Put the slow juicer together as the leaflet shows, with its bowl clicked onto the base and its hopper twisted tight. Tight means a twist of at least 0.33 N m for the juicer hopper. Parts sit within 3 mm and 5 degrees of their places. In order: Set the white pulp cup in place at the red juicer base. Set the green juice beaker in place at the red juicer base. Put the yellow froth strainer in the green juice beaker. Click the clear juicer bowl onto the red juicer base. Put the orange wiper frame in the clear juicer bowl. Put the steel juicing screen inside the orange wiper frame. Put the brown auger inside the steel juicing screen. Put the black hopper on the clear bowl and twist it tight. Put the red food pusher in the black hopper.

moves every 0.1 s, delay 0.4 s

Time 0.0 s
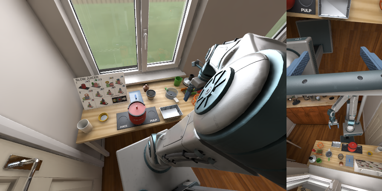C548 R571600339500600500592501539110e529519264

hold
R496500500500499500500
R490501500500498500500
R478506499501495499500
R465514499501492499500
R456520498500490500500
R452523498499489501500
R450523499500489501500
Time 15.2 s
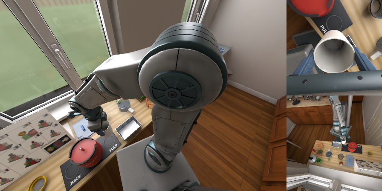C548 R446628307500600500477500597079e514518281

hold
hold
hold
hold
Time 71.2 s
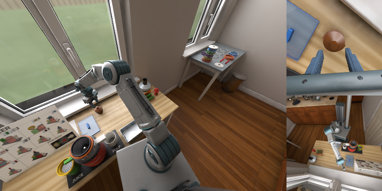C548 R402662369500600500521500598044e472559340

R498517500
R499522500
R500520500
R500516500
R500512500
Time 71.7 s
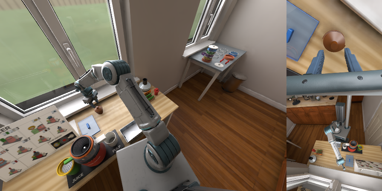C548 R401664369500600500521500598044e471560340

R500506501
R500502500
R500500500
R500500500500500500460
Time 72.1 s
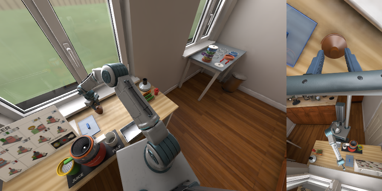C548 R401672369501600500521500598044e469564341

R500500500500500500460
R500500500500500500469
hold
hold
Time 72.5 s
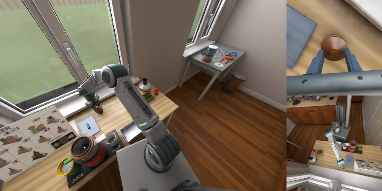C548 R401674369500600500521500598044e468565342

hold
R501488499
R501474497
R503461488
R505456478
R507454470
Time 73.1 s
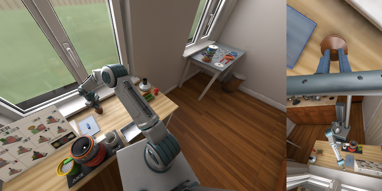C548 R401674369501600500521500598017e468565342

R508457465
R508460462
R508461461e519471476
R508461460
